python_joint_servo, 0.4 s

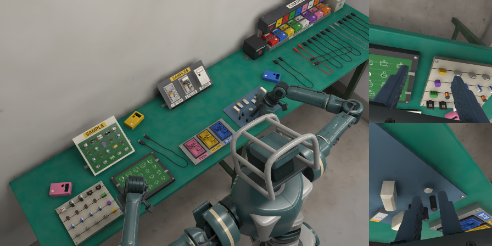R joints 78 88 -82 116 105 -61 -37, 408 -324 33, 25 43 -87, -87 50 0, 22. L joints 125 90 -104 129 -91 101 -142, 344 392 133, 22 14 -97, -1 99 14, 60. Torso joints 263. Base. Camera -282 543 1474, 49 -33 -81, -60 -80 -3
right.servo_j([1.357, 1.528, -1.432, 2.017, 1.839, -1.072, -0.645])
right.gripper.move(0.022)
left.servo_j([2.184, 1.562, -1.816, 2.251, -1.581, 1.769, -2.487])
left.gripper.move(0.060)
torso.move(0.263)
base.move(0.000, 0.000, 0.000)

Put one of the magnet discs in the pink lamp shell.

right.servo_j([1.336, 1.526, -1.444, 2.015, 1.826, -1.042, -0.653])
